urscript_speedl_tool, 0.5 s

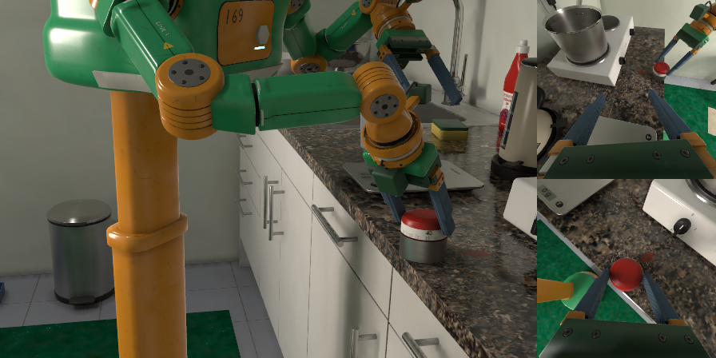R 209 308 796, 39 81 43, 75 0 -66, 61. L 269 187 1025, 31 63 -71, -90 -4 -44, 80. Camera 365, 0 31 95, 100 -1 0

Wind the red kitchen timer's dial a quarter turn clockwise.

speedl(in_tool([-0.005, 0.000, 0.008, 0.00, 0.00, 0.00]), a=5) # right
rq_move(93) # right
speedl(in_tool([0.000, 0.001, -0.001, 0.00, 0.00, 0.00]), a=5) # left
rq_move(0) # left
